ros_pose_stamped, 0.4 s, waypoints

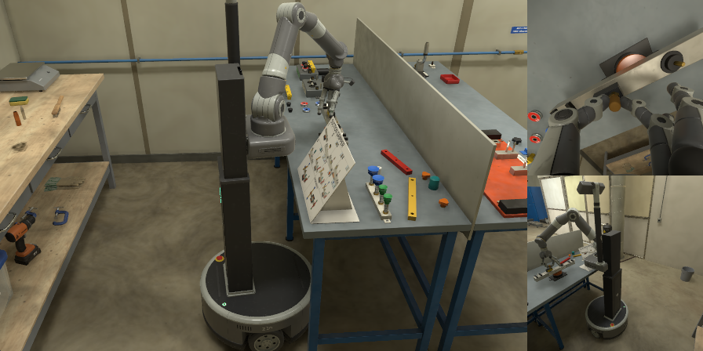R 449 367 168, -2 -2 -100, -59 -81 3, 14, tips 0 -21 175, 30 95 176, 0 17 178, -30 100 175. Base. Camera -217 -1758 1078, 12 85 -51, 99 -15 -1
pose: {position: {x: 0.4486, y: 0.3667, z: 0.1682}, orientation: {x: 0.951, y: -0.309, z: -0.008, w: 0.014}}
gripper: {position: 0.0139}
thumb: {thumb_x: 0.0000, thumb_y: -0.0205, thumb_z: 0.1754}
index: {index_x: 0.0303, index_y: 0.0948, index_z: 0.1760}
middle: {middle_x: 0.0000, middle_y: 0.0167, middle_z: 0.1776}
ring: {ring_x: -0.0303, ring_y: 0.0996, ring_z: 0.1748}
base: {forward: 0.0000, left: 0.0000, turn_left: 0.000}

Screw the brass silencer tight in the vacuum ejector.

pose: {position: {x: 0.4494, y: 0.3660, z: 0.1684}, orientation: {x: 0.921, y: -0.389, z: -0.008, w: 0.016}}
gripper: {position: 0.0192}
thumb: {thumb_x: 0.0000, thumb_y: -0.0226, thumb_z: 0.1755}
index: {index_x: 0.0303, index_y: 0.0946, index_z: 0.1761}
middle: {middle_x: 0.0000, middle_y: 0.0202, middle_z: 0.1779}
ring: {ring_x: -0.0303, ring_y: 0.0994, ring_z: 0.1749}
base: {forward: 0.0001, left: 0.0000, turn_left: 0.000}
